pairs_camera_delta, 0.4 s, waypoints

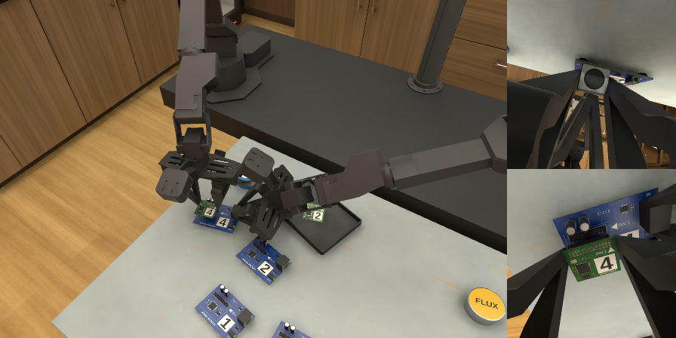R -90 68 769, 6 78 62, 94 17 -30, 39. L -31 81 769, -74 23 64, -33 70 -63, 20. Camera 640, -4 -68 -73

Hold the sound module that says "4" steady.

R: position x=+1 y=+2 z=+3 rotation rx=+0.5 ry=+0.3 rz=-0.1 grip=-10 | L: position x=+0 y=+0 z=+0 grip=-10
